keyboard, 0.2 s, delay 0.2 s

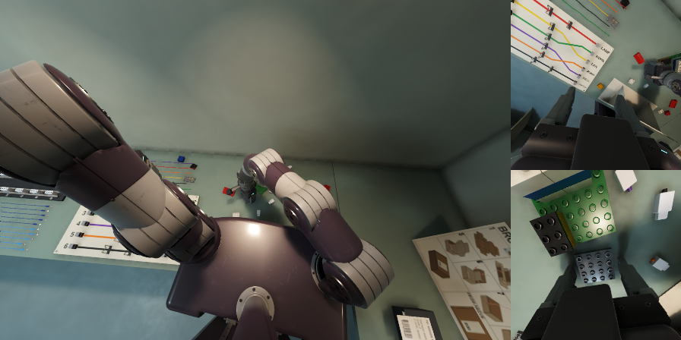R -40 915 374, 0 100 0, 60 0 -80, 78. L -352 527 262, 0 100 0, 95 0 30, 74. Base. Head 12 60. Camera 929, 0 87 50, 100 0 0

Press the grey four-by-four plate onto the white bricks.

R> a1 x40
